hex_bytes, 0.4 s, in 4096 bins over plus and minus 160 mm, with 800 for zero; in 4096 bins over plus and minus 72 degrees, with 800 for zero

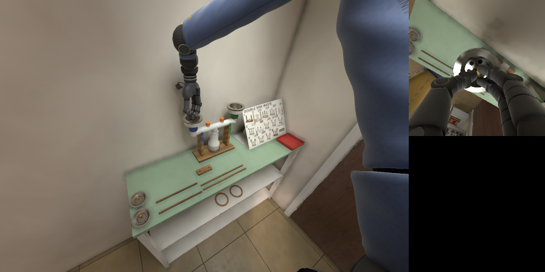R -66 369 659, 0 100 1, 50 0 86, 0, tips 0 -10 176, 15 10 178, -15 11 179. Base. Head -8 38. Camera 716, 0 62 78, 100 0 0

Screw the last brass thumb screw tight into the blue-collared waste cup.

80E7F7868800800800FFF800800800800800800800800800800800800800800
